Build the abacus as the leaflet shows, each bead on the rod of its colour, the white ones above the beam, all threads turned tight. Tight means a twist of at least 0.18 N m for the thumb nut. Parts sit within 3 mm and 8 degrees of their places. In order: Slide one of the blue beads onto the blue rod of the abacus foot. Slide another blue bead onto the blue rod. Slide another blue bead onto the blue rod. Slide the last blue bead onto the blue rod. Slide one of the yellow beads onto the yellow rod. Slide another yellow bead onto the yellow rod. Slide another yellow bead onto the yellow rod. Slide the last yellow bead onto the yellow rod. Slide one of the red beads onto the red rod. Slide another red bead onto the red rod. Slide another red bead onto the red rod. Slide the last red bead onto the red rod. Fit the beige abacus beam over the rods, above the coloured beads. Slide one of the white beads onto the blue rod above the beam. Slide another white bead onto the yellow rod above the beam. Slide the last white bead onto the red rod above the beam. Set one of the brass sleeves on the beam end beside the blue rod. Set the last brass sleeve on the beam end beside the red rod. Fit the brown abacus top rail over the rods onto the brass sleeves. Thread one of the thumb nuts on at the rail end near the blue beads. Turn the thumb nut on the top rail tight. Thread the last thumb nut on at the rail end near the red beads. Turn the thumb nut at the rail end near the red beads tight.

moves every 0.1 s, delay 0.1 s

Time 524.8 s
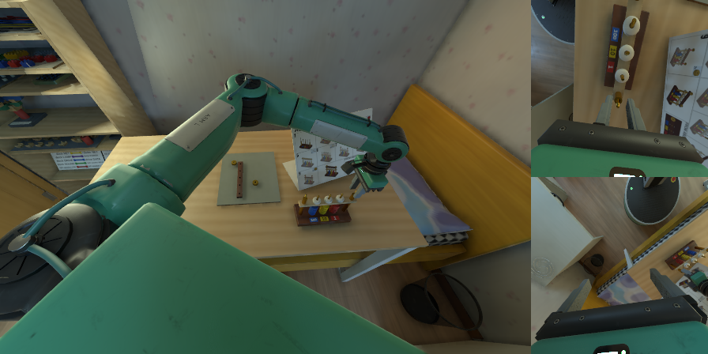C551 R630553254500600499411500546110e638516163 L577626336500600500492500600026e489555354 E527551

L459483515500492500500e463486513
L455493517499487500500
L458498516499484500500
L460500514500483500500
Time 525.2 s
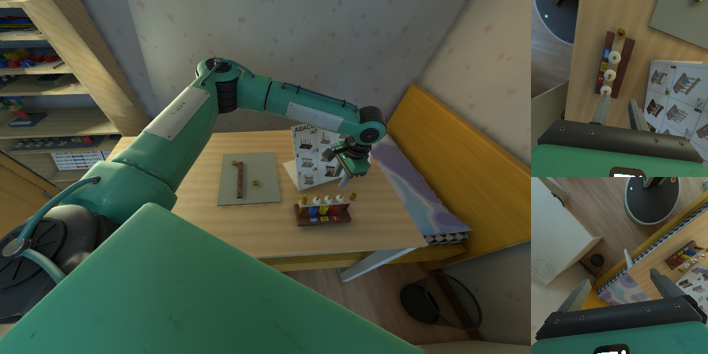C551 R630553254500600499411500546110e639516163 L561619343500600500478500598034e474549360 E527551

L461500514500482500500e463497506
L461501515500482500500e464496504
L460502515500482501500
L460503515500482501500
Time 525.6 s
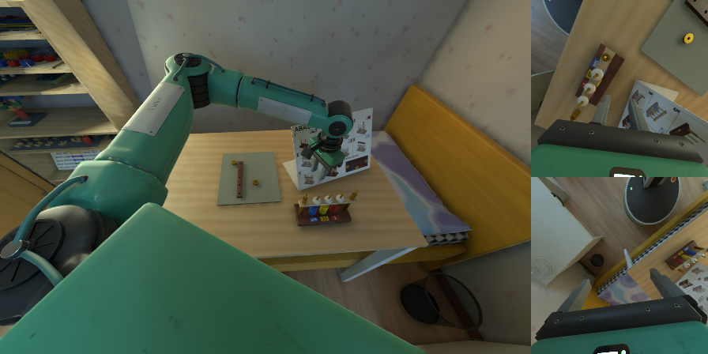C551 R630553254500600499411500546110e639516163 L545619350500600500453500588034e456547363 E527551

L460505515500482500500
L461507514500483500500
L462508514500483500500e464501497
L462509514500482500500
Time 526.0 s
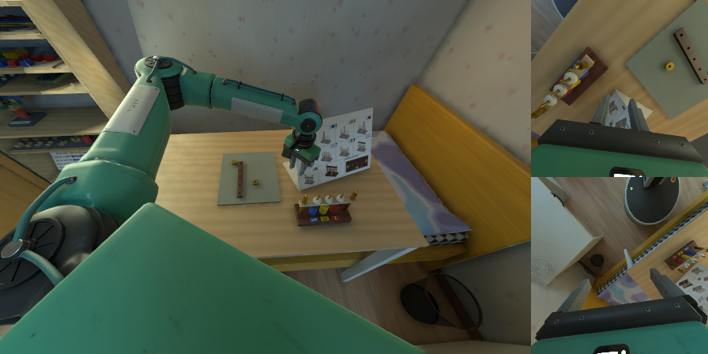C551 R630553254500600499411500546110e639516163 L528622356500600500431500572034e439549363 E527551

L462510514500482500500
L462511514500482500500
L462513514500482500500
L463515514500483500500
